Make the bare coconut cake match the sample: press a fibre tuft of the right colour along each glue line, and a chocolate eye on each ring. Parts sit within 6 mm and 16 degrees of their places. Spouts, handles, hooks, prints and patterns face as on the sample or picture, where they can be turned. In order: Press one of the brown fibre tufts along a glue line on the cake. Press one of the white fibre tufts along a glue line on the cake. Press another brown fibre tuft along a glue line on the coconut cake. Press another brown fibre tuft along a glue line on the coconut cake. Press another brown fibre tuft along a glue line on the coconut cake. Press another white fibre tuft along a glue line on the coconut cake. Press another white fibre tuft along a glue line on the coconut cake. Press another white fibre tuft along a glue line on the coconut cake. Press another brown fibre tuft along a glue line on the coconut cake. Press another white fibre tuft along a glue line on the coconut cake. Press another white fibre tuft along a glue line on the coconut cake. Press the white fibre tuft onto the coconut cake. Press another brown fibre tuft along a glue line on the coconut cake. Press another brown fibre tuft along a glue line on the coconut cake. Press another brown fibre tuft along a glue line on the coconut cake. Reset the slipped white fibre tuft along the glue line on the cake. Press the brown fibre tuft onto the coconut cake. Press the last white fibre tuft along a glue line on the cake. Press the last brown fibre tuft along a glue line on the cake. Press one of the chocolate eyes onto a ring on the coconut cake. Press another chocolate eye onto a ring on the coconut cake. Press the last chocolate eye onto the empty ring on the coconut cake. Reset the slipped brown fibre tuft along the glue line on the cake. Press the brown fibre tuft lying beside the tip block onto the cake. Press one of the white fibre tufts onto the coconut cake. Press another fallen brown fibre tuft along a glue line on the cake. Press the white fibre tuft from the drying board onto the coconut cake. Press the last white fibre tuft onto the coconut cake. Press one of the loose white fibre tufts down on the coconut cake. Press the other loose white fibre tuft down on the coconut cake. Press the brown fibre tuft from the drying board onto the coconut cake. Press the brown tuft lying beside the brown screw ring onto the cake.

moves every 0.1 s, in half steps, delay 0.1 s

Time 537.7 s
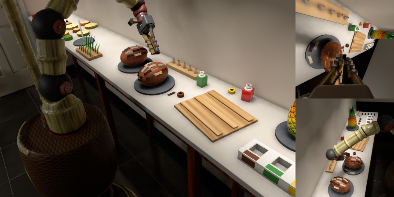C534 R496623543525563426550426454011e432533515

R477560533491526485500
R486552515495518488500
R492538500496512493500
R496520493499508496500
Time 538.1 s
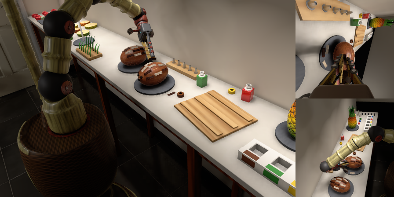C534 R492635550518556419534419452011e435544525

R500510492
hold
R499498498500500500500
R499496498
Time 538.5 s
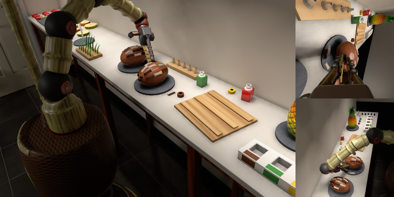C534 R491637549517555418532418452011e436545525

hold
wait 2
R499496496
R500496494
hold
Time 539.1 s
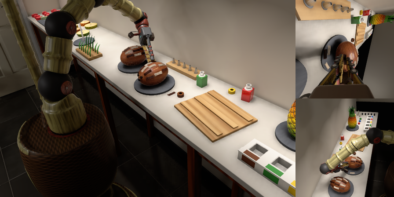C534 R491637548517555418532418452011e436545525

hold
hold
R505500489
R509504480
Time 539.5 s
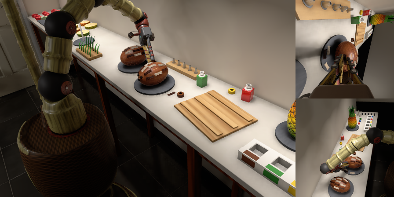C534 R492637548517555418532418452011e436545525

R507504479
R503502488
R500500494
hold
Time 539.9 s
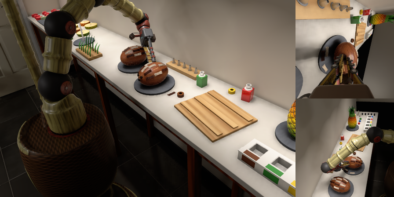C534 R493638546517555418532418452011e437544524

hold
hold
R500500494500500500507
hold
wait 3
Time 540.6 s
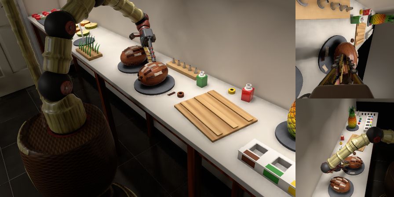C534 R493639545517555418532418452013e437544524

hold
R497498497
hold
R498496499
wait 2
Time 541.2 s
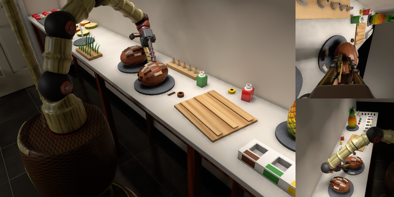C534 R493639545517555418532418452018e437544524

hold
R497490505
R495484513
R490484514508498502500
R485484511513494505500
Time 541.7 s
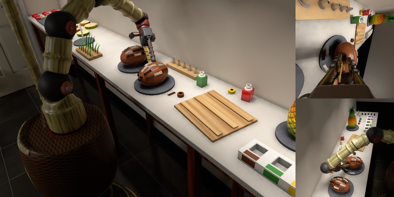C534 R492637548517555418532419451018e436543524

R476480504521492507500
R468482498525492509500
R467486493529492510500
R467496491530490512500
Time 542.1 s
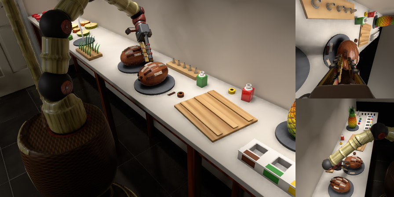C534 R488634549518566427538427443018e432536518

R471502490532490512500
R476508490532490512500
R480512489530490512500
R482516489530490512500
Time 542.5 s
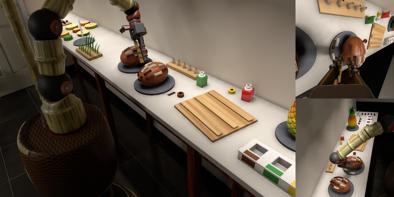C534 R481636547516584449550448431018e424524501

R486520490532490512500
R488522491532490511500
R490524489530490512500
R492526490530490512500
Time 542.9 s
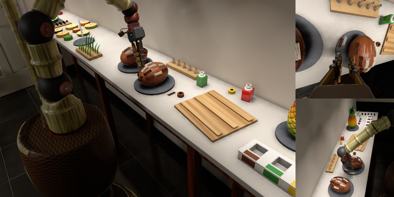C534 R478641545512595470559469425018e421519490

R494528490529490510500
R494526490525492509500
R496520493519494507500
R499514496514496504500
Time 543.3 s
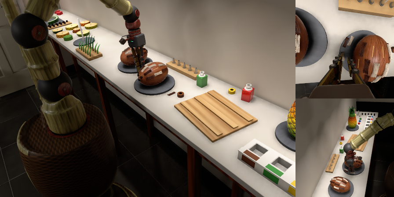C534 R477648544506599490566489425018e420518483

R499508498508498502500
R499504498504498501500
hold
hold
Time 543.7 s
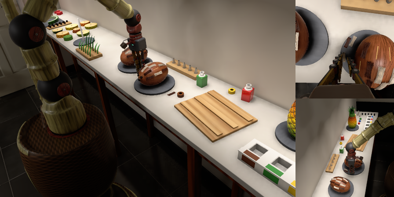C534 R477650544505600495567493426018e420518482

hold
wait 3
R498508499505498505500
R498520499506498508500
R501522498
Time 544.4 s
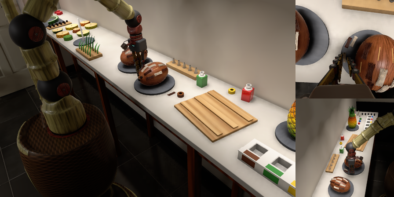C534 R477653544502600498568497427018e422519483

R500514500502500501500
R498504499
hold
hold
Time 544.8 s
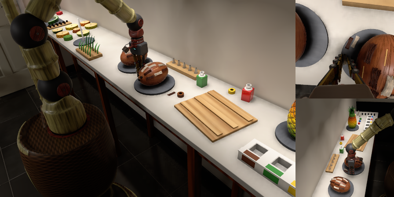C534 R477655544501600498568498427018e423519483

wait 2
R501498498
R499500498
hold
R499498498
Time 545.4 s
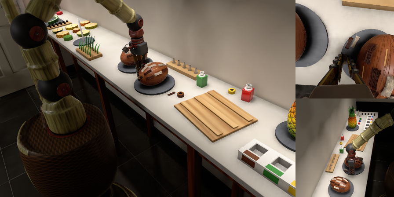C534 R477655544501600498568498427018e423519483

R499498498
R499500498
hold
R501500498
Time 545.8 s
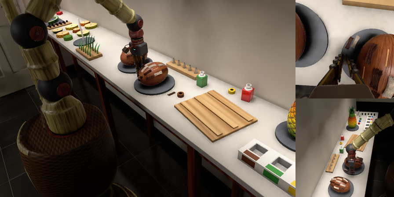C534 R477656544501600498568498427018e423520484

R499496498
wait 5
R501496496
R501496496500500500491
hold
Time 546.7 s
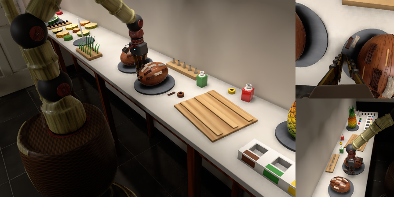C534 R477656544501600498568498427018e423520484

hold
hold
hold
hold
hold
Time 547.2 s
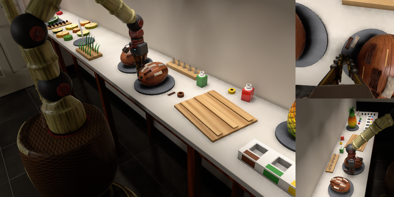C534 R477656544501600498568498427012e423520484

hold
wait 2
R498488499
R496476499502498501500
R494458492502494499500
